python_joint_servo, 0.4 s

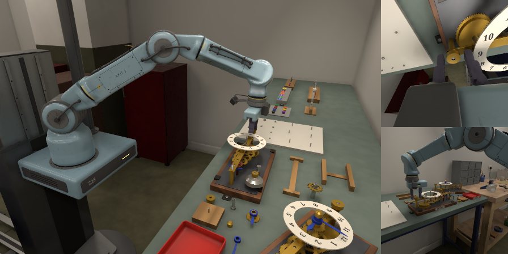R joints -29 53 -3 60 -20 79 9, 647 306 93, 1 -1 -100, -8 -100 0, 34. Torso joints 532. Base. Camera 781 -530 461, -39 83 -41, 91 42 0
arm.servo_j([-0.505, 0.929, -0.049, 1.043, -0.357, 1.376, 0.149])
arm.gripper.move(0.034)
torso.move(0.532)
base.move(0.000, 0.000, 0.000)

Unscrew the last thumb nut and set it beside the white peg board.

arm.servo_j([-0.565, 0.965, -0.232, 0.990, -0.217, 1.423, 0.968])
torso.move(0.533)
